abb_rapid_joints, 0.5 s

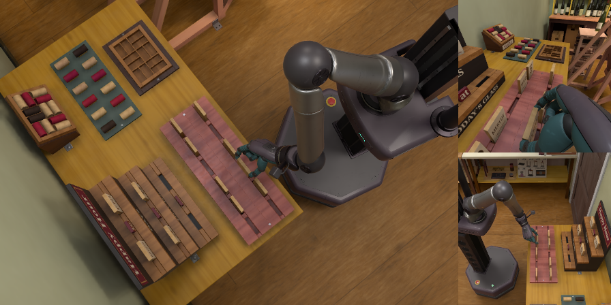R joints 14 50 34 130 60 -68 27, 482 2 93, 56 11 -82, 21 -98 1, 34, tips 15 13 124, 15 80 125, 6 44 69, -10 40 62, -21 40 56. Torso joints 754. Base. Camera 626 193 1465, -8 -18 -98, -90 43 0
MoveAbsJ [14.3,50.4,33.9,129.7,60.4,-67.5,27.0], vmax, fine, tool0;
g_MoveTo 34.2;
Set_thumb [14.9,12.6,124.3];
Set_index [14.7,80.0,125.2];
Set_middle [6.3,43.6,69.0];
Set_ring [-9.8,40.0,61.5];
Set_little [-20.9,39.8,55.8];
Set_torso [753.9];
Set_base [0.0,0.0,0.0];

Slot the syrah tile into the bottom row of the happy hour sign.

MoveAbsJ [12.1,46.0,39.5,111.5,77.0,-63.8,4.1], vmax, fine, tool0;
g_MoveTo 19.7;
Set_thumb [15.9,31.3,121.5];
Set_index [16.2,62.3,122.4];
Set_middle [6.3,43.7,64.2];
Set_ring [-9.8,40.9,56.8];
Set_little [-21.2,40.8,52.4];
